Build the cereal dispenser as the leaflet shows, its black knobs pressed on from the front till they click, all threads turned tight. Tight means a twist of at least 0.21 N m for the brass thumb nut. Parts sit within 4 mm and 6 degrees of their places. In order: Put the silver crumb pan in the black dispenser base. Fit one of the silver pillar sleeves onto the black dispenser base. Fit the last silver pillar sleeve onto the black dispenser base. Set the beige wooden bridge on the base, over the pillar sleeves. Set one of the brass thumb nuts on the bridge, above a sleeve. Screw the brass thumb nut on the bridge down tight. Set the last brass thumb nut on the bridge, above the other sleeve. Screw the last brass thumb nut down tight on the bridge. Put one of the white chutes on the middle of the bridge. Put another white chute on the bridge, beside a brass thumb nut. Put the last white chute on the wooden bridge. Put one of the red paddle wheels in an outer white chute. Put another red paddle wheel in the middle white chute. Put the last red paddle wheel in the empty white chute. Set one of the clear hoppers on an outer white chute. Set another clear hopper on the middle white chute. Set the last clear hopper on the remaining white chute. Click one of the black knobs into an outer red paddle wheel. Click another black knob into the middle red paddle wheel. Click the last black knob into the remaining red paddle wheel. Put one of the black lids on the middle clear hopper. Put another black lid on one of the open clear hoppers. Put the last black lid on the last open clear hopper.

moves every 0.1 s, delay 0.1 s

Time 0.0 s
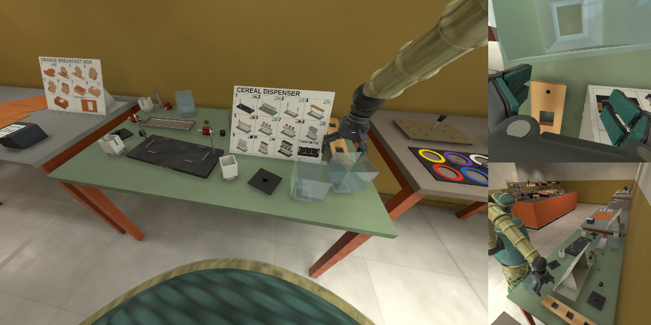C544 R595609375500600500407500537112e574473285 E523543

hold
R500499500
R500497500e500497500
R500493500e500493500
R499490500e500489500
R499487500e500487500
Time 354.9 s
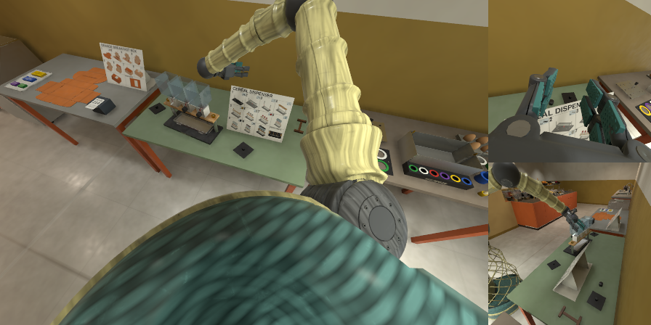C557 R497622479572533561564501423050e541536390 E466557

B500500462
R496499499 B500500475
B500500489
R496499499 B505500499
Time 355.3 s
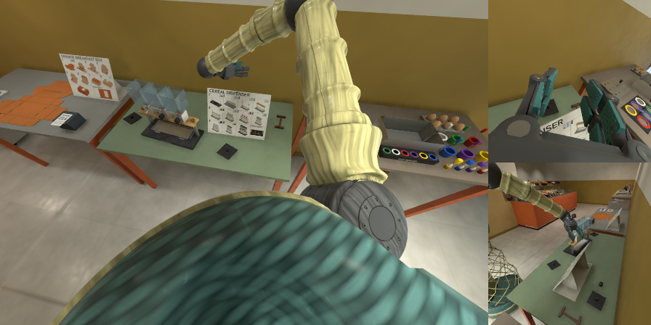C557 R497621479572534561564501424050e540536391 E466557

B515500502
B527500504
B537500506
B545500507
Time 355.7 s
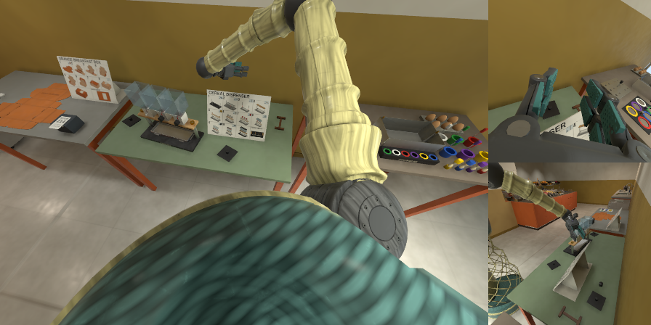C557 R496621479572533561565502424050e540536392 E466557

B551500508
B554501508
B554501507
B552500504
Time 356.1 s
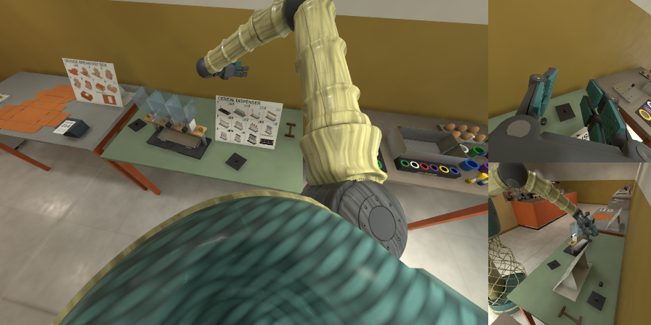C557 R496621479572533561564501424050e540536391 E466557

B546500503
B538500505
B528500504
R499498497500500500500 B516500502
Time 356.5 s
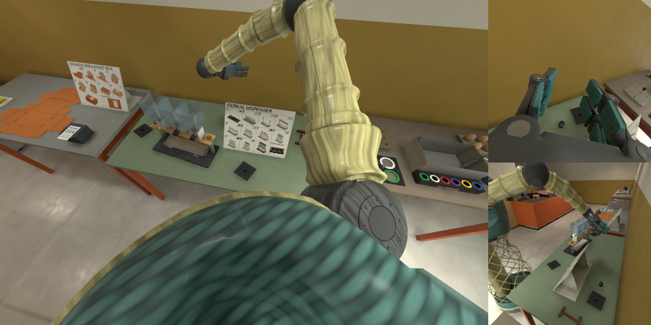C557 R496622478572534561564501423050e540536390 E466557

hold
hold
hold
hold
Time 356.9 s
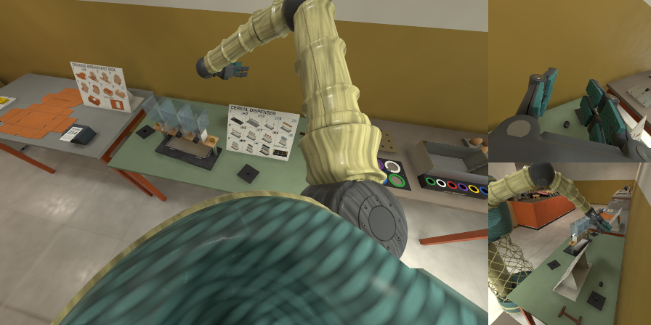C557 R496622479572534561564501423050e540536391 E466557

hold
hold
hold
hold
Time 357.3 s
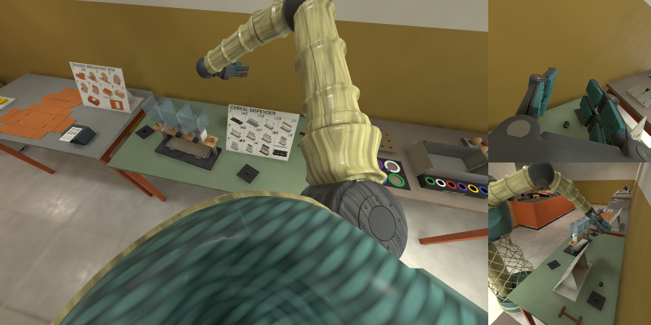C557 R496622479572534561564501423050e540536390 E466557

hold
hold
R505511500499501501506
R512523501497502504500
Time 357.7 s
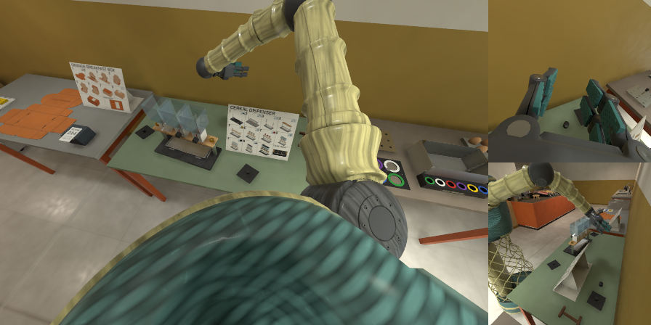C557 R496622479572534561564501423050e540536391 E466557

R518535503494503508500e518518505
R522543503490504512500e525523506
R525551503487505517500e532526505
R525553503486507521500e536527503
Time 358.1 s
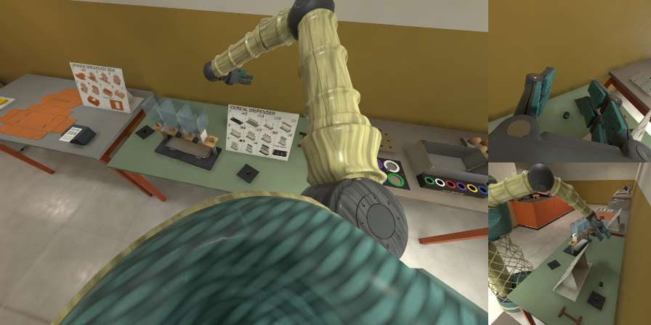C557 R503636480570547554560501420056e547543393 E466557

R525553503485508523500e538530502
R524553502485507525500e541531500
R524554503486507526500e540532498
R524554503486508526500e537535496
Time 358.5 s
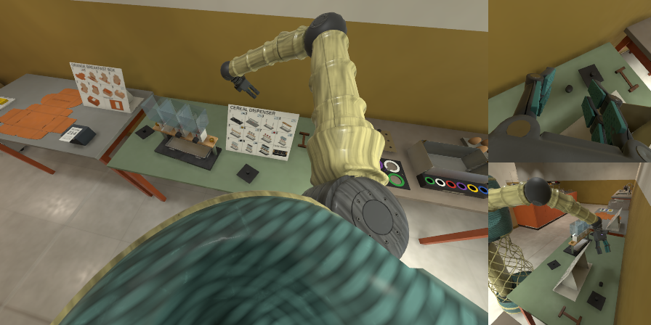C557 R515660481554578532551501414056e562556394 E466557

R524554503487508526500e534537495
R523553503489507525500e531538494
R522551503491506523500e525537493
R521549503493506520500e518536493
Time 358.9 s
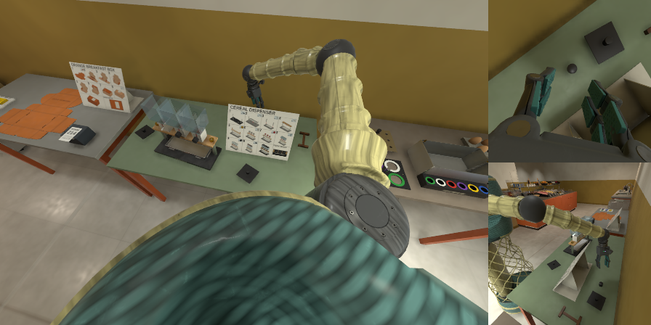C557 R525684483523597510540500408056e576572392 E466557

R518542502496504515500e511532496
R512533501498502509500e504523497
R506518500499501504500e500515499
Re501506499
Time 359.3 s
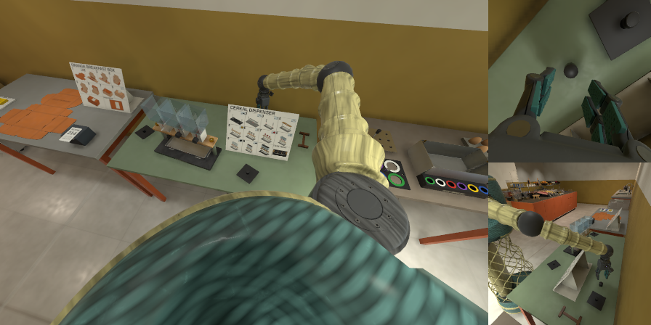C557 R534703484502600501533501406056e580586390 E466557

hold
hold
hold
hold
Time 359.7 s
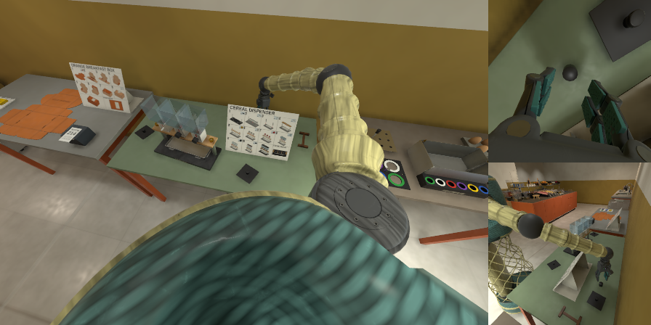C557 R534704484501600501533501406056e580587390 E466557

R500500500
R499500500
hold
hold
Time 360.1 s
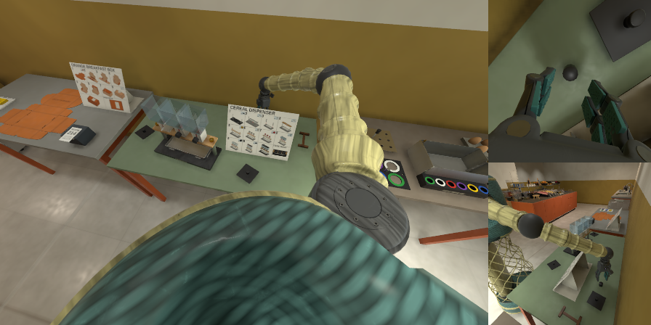C557 R534705484501600501533501406056e580587390 E466557

hold
R504512502
R507525504
R506530503
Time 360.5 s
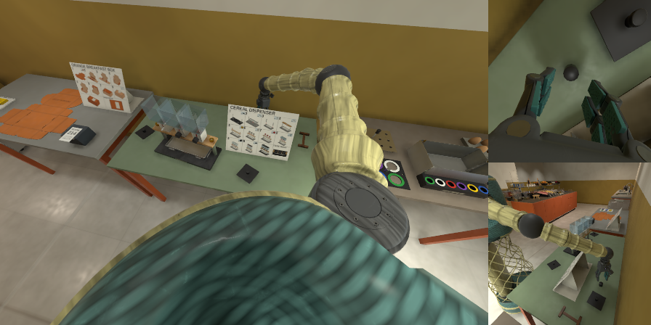C557 R535706485501600501533501406056e579589391 E466557

R503527502
R501520500
R499514499
R499506499
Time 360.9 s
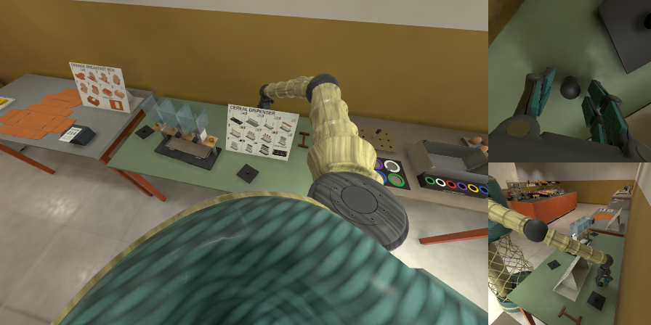C557 R536719485501600501533500406056e573596390 E466557

R500502499
hold
R500499500500500500460
hold
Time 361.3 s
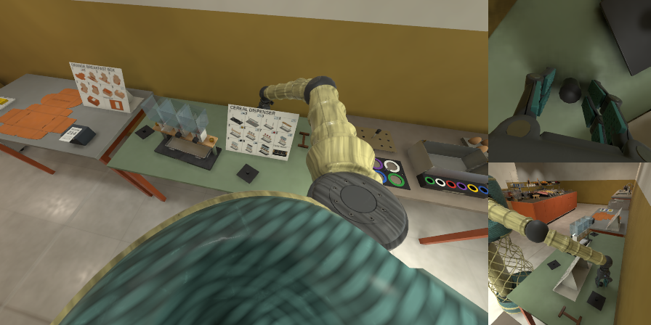C557 R537721486501600501533501406056e572598390 E466557

R499499499
hold
hold
hold
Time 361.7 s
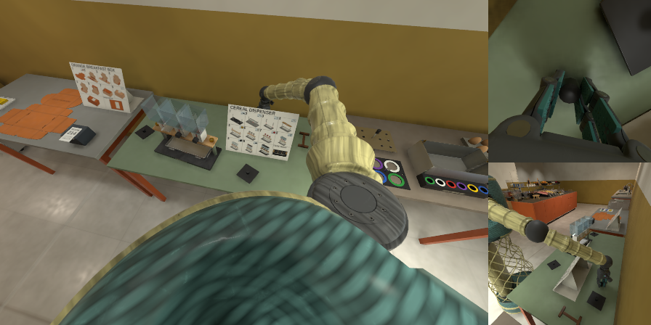C557 R537720486501600501533501406029e572598391 E466557

hold
hold
R499485499
R499470499e515480499
R500455500e520474498
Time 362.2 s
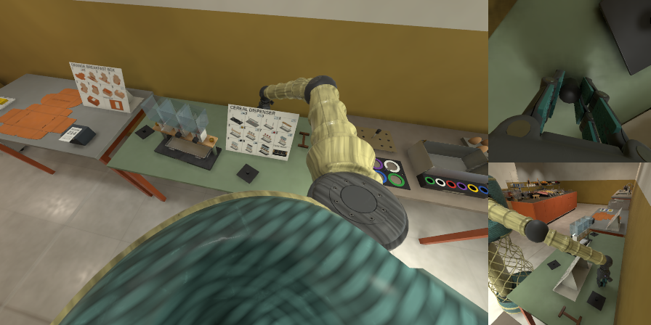C557 R536718485501600501533501406029e573596390 E466557

R501445499e523468497
R500439499500498500500e524466496
R499436499499496500500e522466494
R495436497499495500500
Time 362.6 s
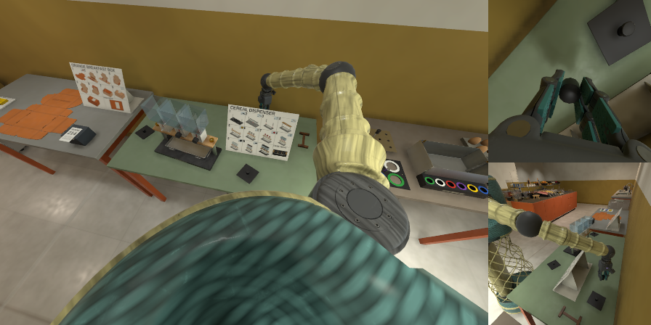C557 R536697486501600502534502406029e584583389 E466557

R489438493499495500500e516471494
R477445487499494499500e510477496
R465453480499493499500e505480497
R455464474499493499500
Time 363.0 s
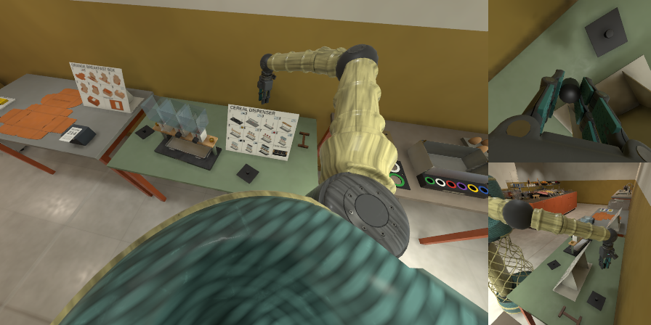C557 R531670483500600502542501409029e591570387 E466557

R449474471499494500500
R446478470499493500500e487488504
R446479470499492500500e487490503
R447479470500492500500e483489505
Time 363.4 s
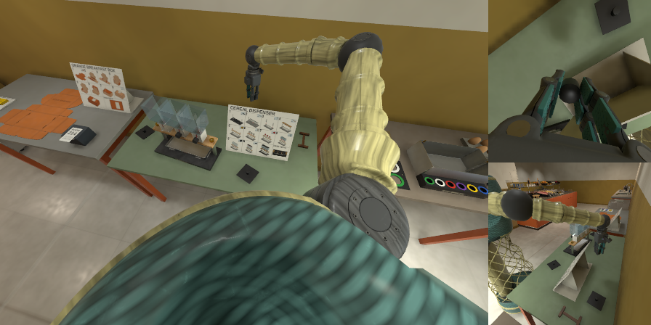C557 R510657471501600502551501414029e588563388 E466557

R447479470500493500500e481488505
R447479469499492500500e477488506
R446478470499492500500e474487506
R447479471499492500500e474488505
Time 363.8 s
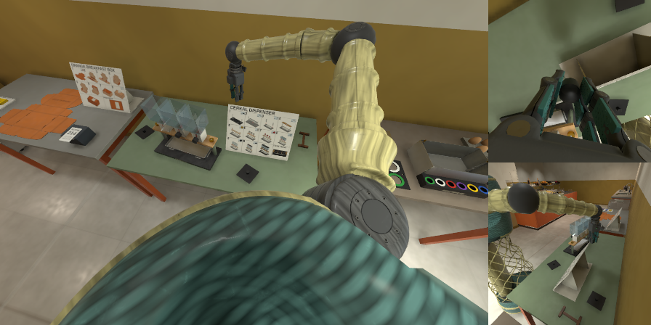C557 R487648458501600502561501421029e580558390 E466557

R448480470500492500500e472488505
R448480470500492500500e470490505
R447479470499492500500
R447479470499492500500
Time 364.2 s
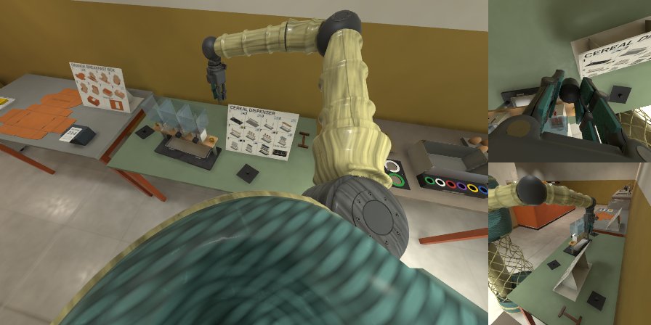C557 R464639445501600502570501429029e567552392 E466557

R447479470500492500500e464488502
R448480470501492500500e463489501
R449479471503492498500e458488500
R448478471507492495500e451482497
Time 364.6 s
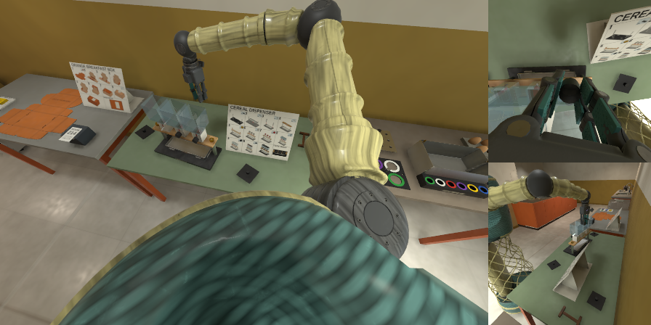C557 R440630432501600502578500438029e550547393 E466557

R447480471510492493500e444478493
R447480471513493492500e441474488
R448479471514493492500e438474484
R449478472516493491500e437476480
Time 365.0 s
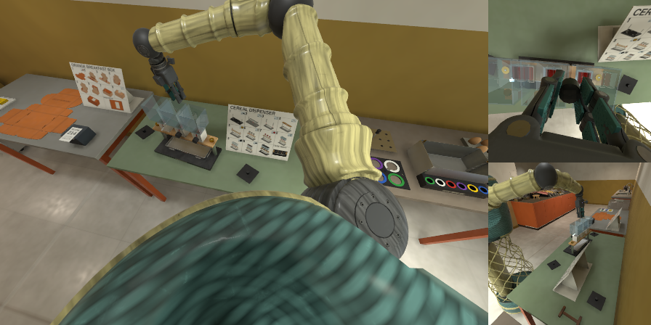C557 R417621420510598516585500447029e527537390 E466557

R449479473517493491500e434477475
R448479472518494491500e433478470
R448478472519494491500e434481466
R447479472520494491500e434485461
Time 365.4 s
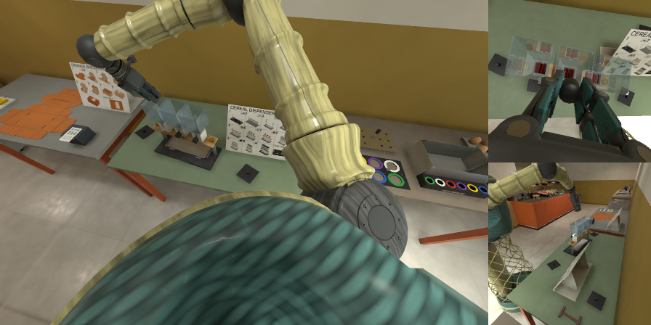C557 R394612407520589541590500456029e498527379 E466557

R448484473521495492500e434491457
R453503479521496492500e436503458
R462524488521496492500e440518463
R480545501521497492500e452529473
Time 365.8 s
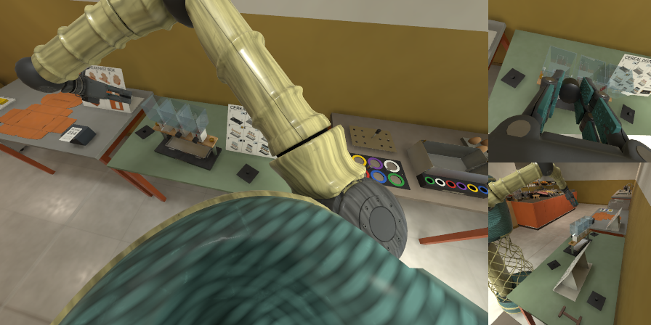C557 R372607396527570567593500463029e469524362 E466557

R497557512521499493500e462538482
R506560517520500493500e468545487
R507561516519500493500e471550487
R506562515518499493500e473556487
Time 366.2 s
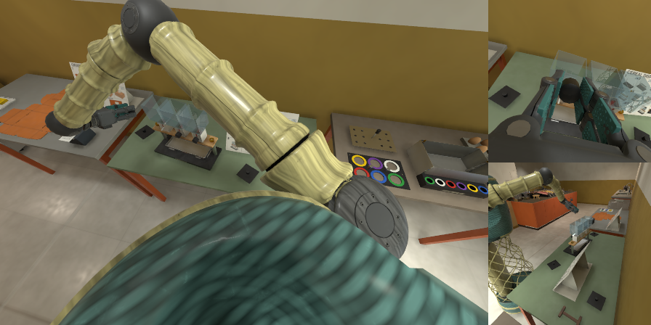C557 R367629399532542585593500464029e450540352 E466557

R506562515517499493500e477561487
R507562516516500494500e480568486
R508562516515500495500
R507559515513499496500e490571485
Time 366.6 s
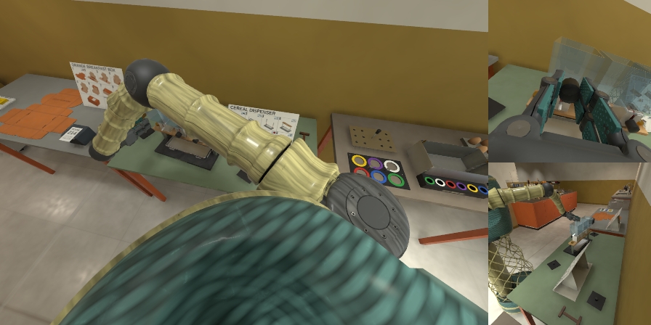C557 R369655406535516592593500464029e440567345 E466557

R506553513510499496500e497567487
R506545510505499498500e500554490
R505535508e503537494
R505524507
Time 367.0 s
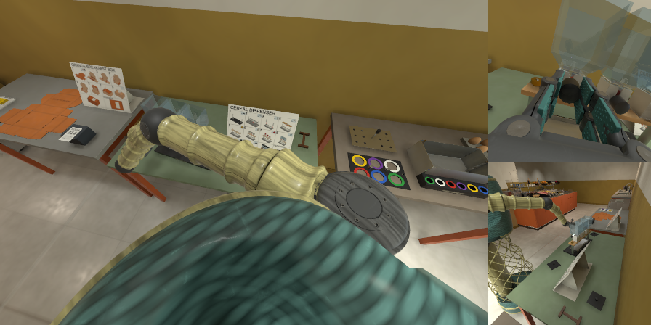C557 R372678410535499594594500465029e437595338 E466557

R504518505
R502509503
hold
hold
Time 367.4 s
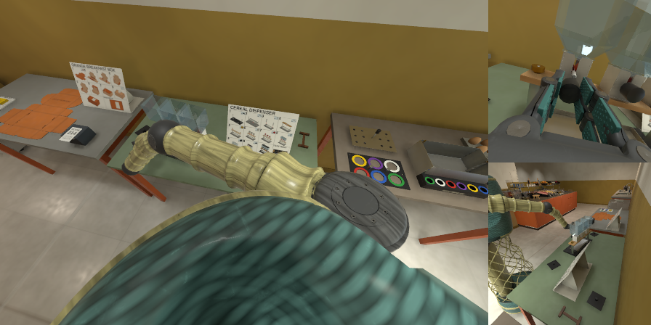C557 R373686413535499594594500465029e437603337 E466557

R501500500
hold
hold
R501501500
hold
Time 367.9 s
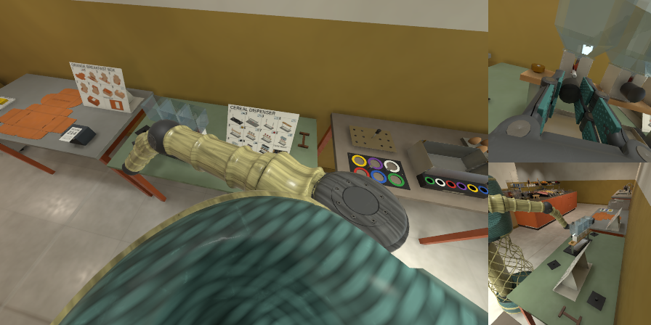C557 R373686413535500594594500465029e438603337 E466557

R501500501
hold
hold
hold
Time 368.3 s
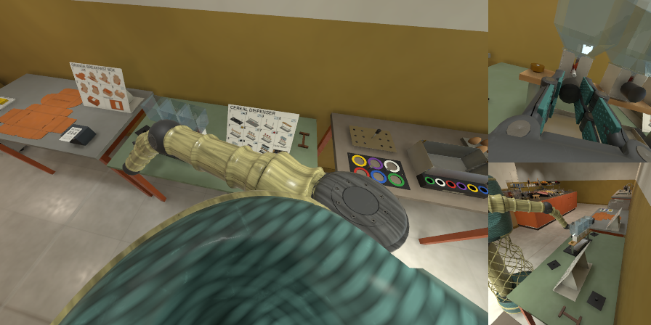C557 R373686413535500594594500465029e438603337 E466557

R501495500
R502491500
R502491501
R502494501
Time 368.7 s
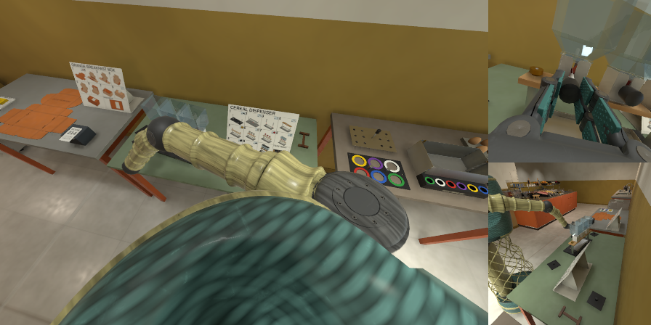C557 R373683413535500594594500465029e438600338 E466557

R501495501
R500496501
R501498500
hold
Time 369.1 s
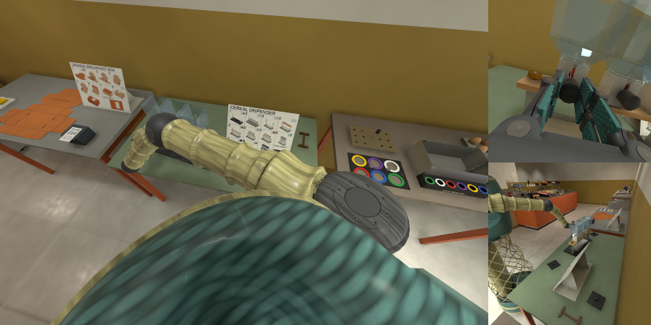C557 R374682414535500594594500465029e438597339 E466557

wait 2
R500500500
R500499501
R500499503
R501499504
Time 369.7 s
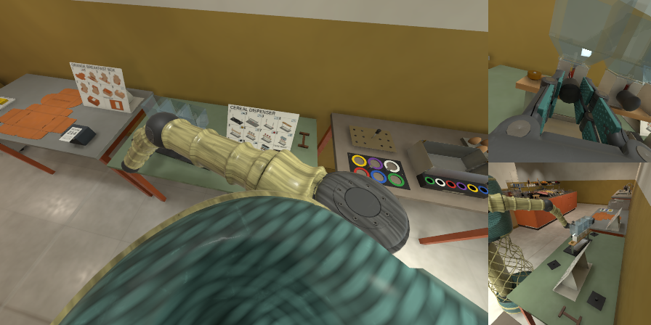C557 R374681414535500594594500465029e438597339 E466557

R502500504
R502500503
R501500502
R501500502
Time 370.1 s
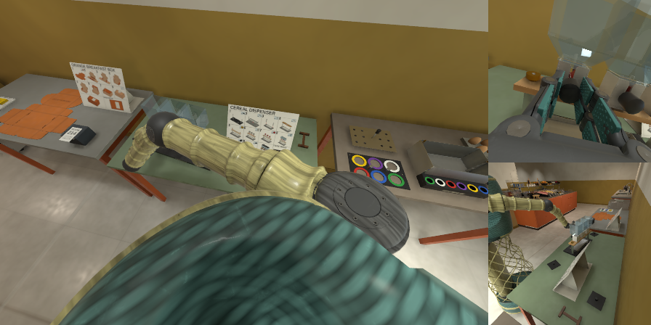C557 R375682416535500594594500465029e438597340 E466557

R501500503
R502499504
R502499505
R502500505e504503505
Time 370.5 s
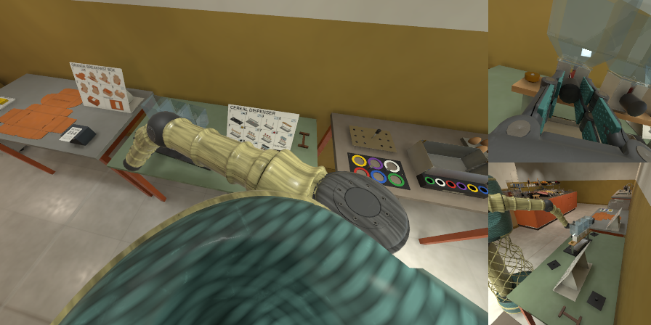C557 R375681417535500594594500465029e438597340 E466557

R502500505
R502499505
R499500498
hold
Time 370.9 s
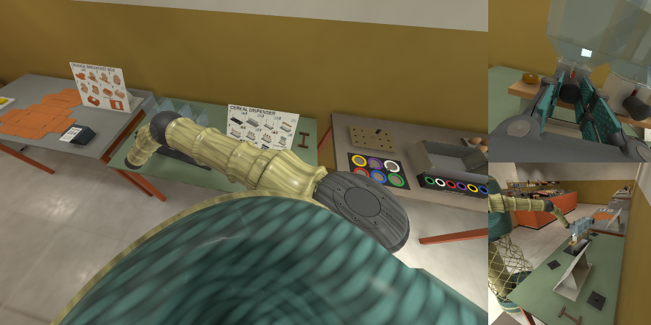C557 R376681419535500594594500465029e440598342 E466557

hold
hold
hold
hold
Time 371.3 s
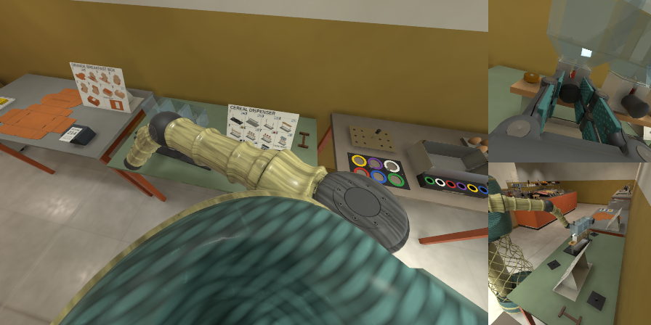C557 R375682418535500594594500465029e439598341 E466557

R500499500
hold
R501499501
R501500502
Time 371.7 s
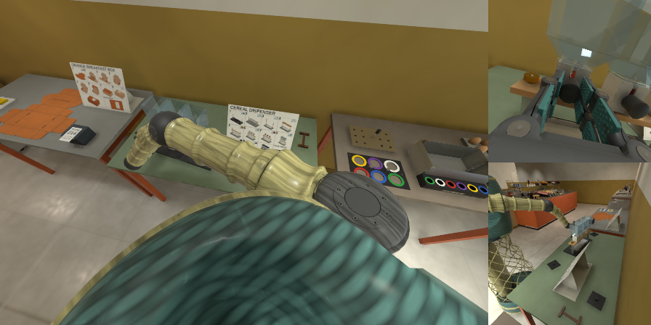C557 R375681418535500594594500465029e439598341 E466557

R501500502
R501500502
hold
R501499502
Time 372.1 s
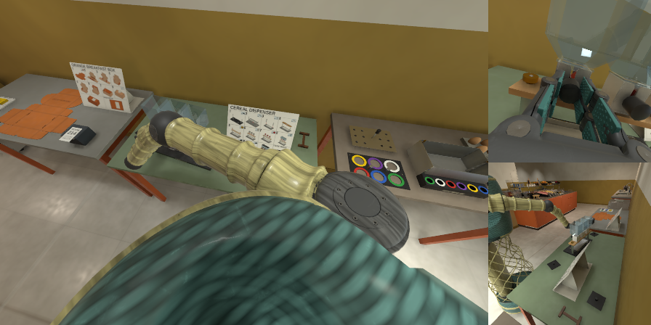C557 R376681419535500594594500465029e439598342 E466557

hold
R500500502
R500500502
R501500501
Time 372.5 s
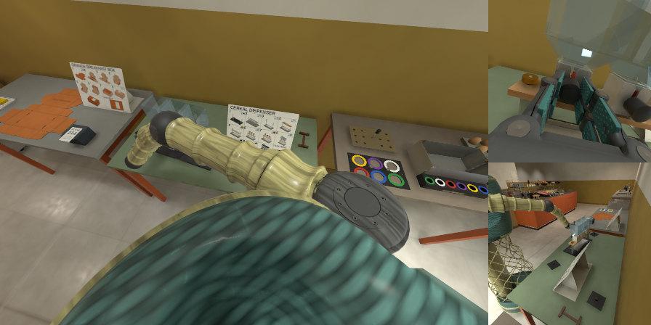C557 R376681420535500594594500465029e440598342 E466557

R501500502
hold
R501500502
R501500503
R502500504
hold
